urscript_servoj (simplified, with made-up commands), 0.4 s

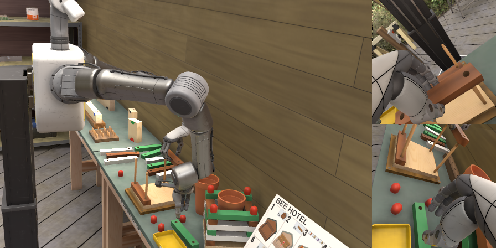R joints 84 66 -135 104 -135 -10 -151, 446 -294 114, 0 0 -100, 42 91 0, 35, tips 14 25 134, 25 76 135, 6 76 135, -11 77 131. L joints 66 25 -69 88 106 -96 -101, 517 19 198, 0 0 -100, 100 9 0, 27, tips 15 -29 134, 25 -72 136, 7 -73 135, -12 -72 131. Torso joints 893. Camera -37 -1546 926, 34 88 -33, 94 -34 7
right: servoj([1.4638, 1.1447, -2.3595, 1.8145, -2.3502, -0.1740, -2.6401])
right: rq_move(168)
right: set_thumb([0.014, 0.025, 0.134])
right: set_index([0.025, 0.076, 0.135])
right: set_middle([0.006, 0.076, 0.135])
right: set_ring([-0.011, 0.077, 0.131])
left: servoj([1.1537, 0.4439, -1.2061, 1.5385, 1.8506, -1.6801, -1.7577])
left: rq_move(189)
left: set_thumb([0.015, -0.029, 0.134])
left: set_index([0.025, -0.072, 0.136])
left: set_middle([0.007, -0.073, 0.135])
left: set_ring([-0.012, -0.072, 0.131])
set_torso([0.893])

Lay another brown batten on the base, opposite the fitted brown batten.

right: rq_move(169)
right: set_thumb([0.014, 0.024, 0.133])
left: servoj([1.1268, 0.4141, -1.2259, 1.4908, 1.8120, -1.6659, -1.7963])
left: rq_move(225)
left: set_thumb([0.016, -0.051, 0.127])
left: set_index([0.023, -0.058, 0.132])
left: set_middle([0.007, -0.067, 0.133])
left: set_ring([-0.011, -0.069, 0.131])
